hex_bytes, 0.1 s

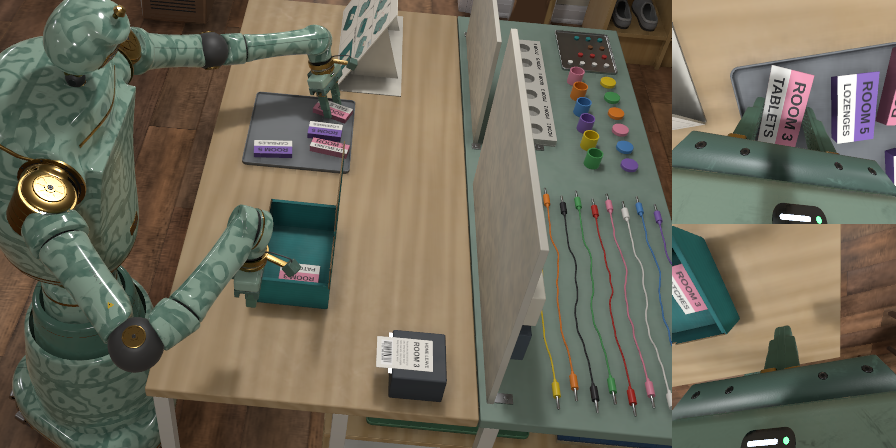R -87 1326 1058, 1 100 0, -8 0 -100, 0. L 80 1455 1851, 26 96 -13, -43 0 -90, 51. Base. Camera 1476, 4 72 69, 100 -6 0

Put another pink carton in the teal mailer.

800800800800800800FFF8238116E68008008008DC800800800
